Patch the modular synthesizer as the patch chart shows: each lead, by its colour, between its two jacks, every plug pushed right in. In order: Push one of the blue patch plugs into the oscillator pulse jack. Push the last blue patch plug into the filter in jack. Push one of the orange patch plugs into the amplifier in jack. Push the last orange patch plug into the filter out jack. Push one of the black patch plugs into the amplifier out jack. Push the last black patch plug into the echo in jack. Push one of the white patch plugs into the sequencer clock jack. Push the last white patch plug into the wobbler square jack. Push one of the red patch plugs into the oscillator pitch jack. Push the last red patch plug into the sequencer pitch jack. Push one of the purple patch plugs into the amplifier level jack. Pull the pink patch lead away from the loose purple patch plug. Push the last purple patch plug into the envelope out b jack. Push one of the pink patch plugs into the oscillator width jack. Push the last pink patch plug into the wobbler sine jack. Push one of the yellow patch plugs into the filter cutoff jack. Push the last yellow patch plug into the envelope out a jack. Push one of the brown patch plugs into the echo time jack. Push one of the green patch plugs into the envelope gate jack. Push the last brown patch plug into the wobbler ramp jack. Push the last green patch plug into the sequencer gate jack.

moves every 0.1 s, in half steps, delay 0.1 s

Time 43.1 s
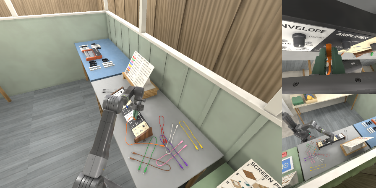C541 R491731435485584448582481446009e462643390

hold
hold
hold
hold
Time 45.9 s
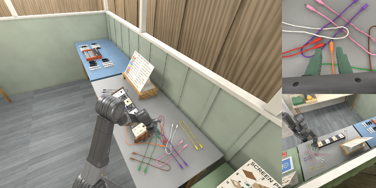C541 R541729390558580485482495402026e469613354

R512558487506502502500
R508542494
R505528495
R501514498
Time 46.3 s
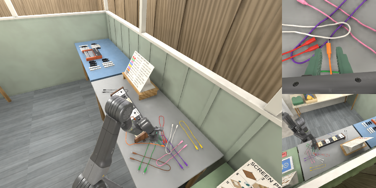C541 R544742387557581488480500402026e477618357

R498504499
hold
hold
R504514499500500500495
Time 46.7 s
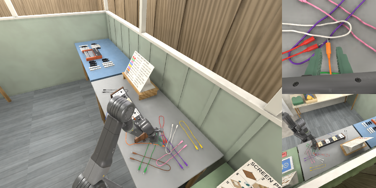C541 R544744387557581488480500402026e478619358

R511528499
R511532497
R509526496
R505518497
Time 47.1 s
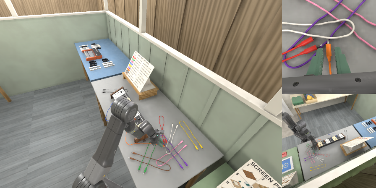C541 R546750387557581488480500402021e482623360

R504512499
hold
R501502498500500500479
hold
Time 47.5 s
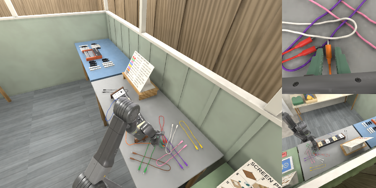C541 R547752386557581488480500402010e484625362

R498500499
hold
hold
hold
R498484499
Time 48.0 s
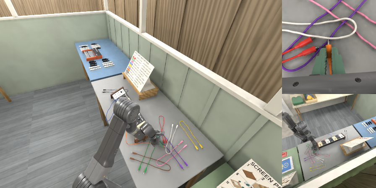C541 R547752386557581488480500402009e484625362

R498466499
R496446493499502498500
R494430486495506496500
R487412480491512495500
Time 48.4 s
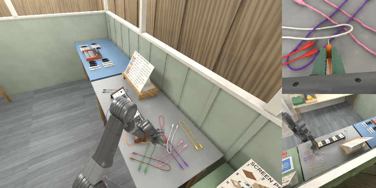C541 R547744386558580487479499402009e481621359

R480398476490514497500
R472390473489516501500
R463386475489518503500
R453386483492516506500
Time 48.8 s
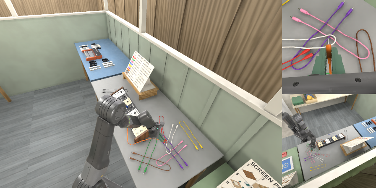C541 R541718380556579474467492406009e466608347

R447388487493512510500
R440392493496510513500
R433396502500508516500
R426400510503504519500
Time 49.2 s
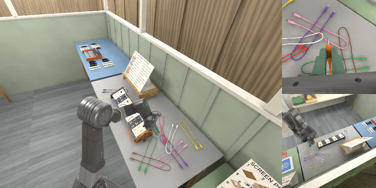C541 R530698379548582469462487408009e457602337

R421406515504500522500
R415410522508496525500
R411416529509494526500
R405424534511492528500
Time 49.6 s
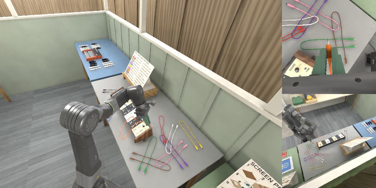C541 R513677383534590473466486407009e448598325

R401432541513488529500
R398440546514484531500
R394448551514482533500
R391458556513480535500
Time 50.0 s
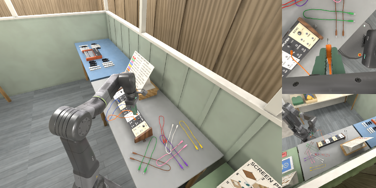C541 R491663393516598485478489403009e443597319

R388470560511478534500
R388486566509478536500
R391502569508476538500
R398520573506476539500
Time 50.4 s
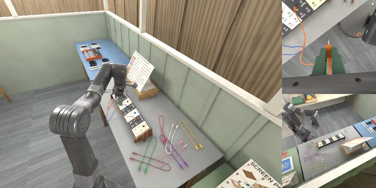C541 R467658406492599493497493400009e442597321

R407538573502478538500
R423560574500480535500
R442576573499482533500
R463588571498486529500
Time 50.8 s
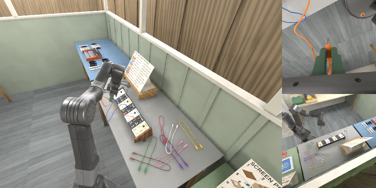C541 R448668422467594491516496401009e442601336

R485596567499488527500
R507600562500492523500
R524600561503496518500
R537598560506498514500
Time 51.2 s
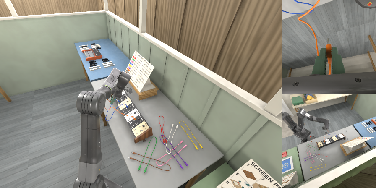C541 R446689437451586486524498403009e447610357

R548594557509498513500
R552588550509500511500
R552582544510502507500
R545576531507502504500
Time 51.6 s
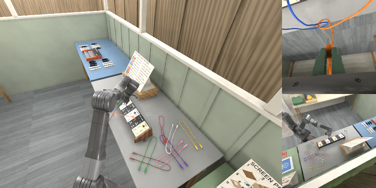C541 R457709449444582491525506403009e455623373

R533570522
R523562513502500501500
R517552507
R513538504
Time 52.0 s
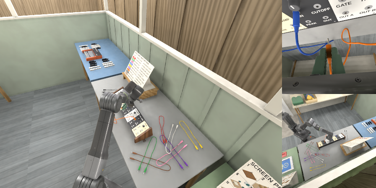C541 R463724454442581493525509404009e461633382

R512526503
R506512502
hold
hold
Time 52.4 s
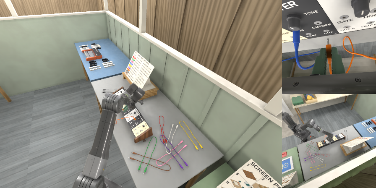C541 R465729455442581493525509404009e463637384

R501500498
R499504502
R499506504
R499508502
R502508501
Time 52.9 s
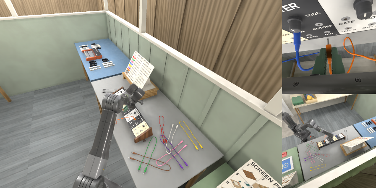C541 R465730456442581493525509404009e463638385

R504508501
R504508499
R502510499
R502510499
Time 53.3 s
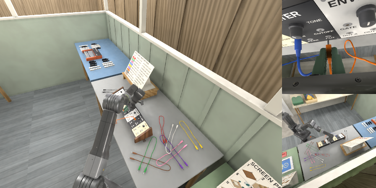C541 R466732456442581493525509404009e463639386

R504512501
R506516502
R506522502
R507526504
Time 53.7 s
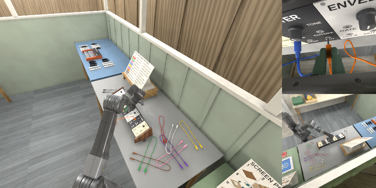C541 R466732456441581493525510404009e464640387

R509528505
R509528505
R507528504
hold
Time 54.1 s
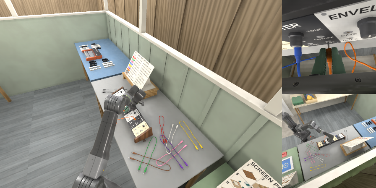C541 R467734457441580492525510404010e465642388

hold
hold
R500508500
R499502498
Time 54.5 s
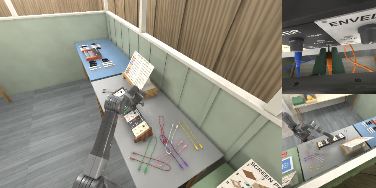C541 R467735457441581492525509404009e465643388

R497494497
R495488496
R491482493
R491480493
